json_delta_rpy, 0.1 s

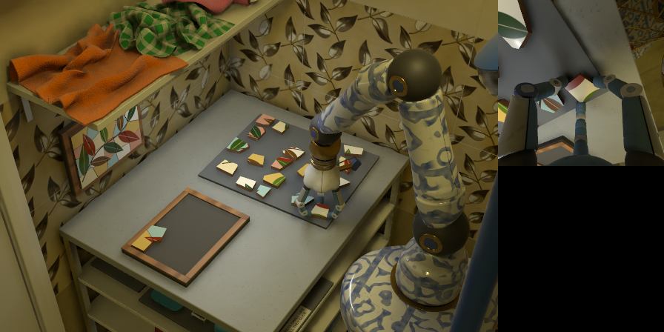R 371 -88 23, 0 -1 -100, -44 90 -1, 44, tips 0 -31 146, 26 14 146, -26 15 147. Base. Camera -162 1028 1206, 42 -63 -65, -84 -55 -1

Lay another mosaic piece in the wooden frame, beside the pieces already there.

{"arm": {"position": {"x": 0.0, "y": -0.2, "z": 2.2}, "grip": 0.21}}
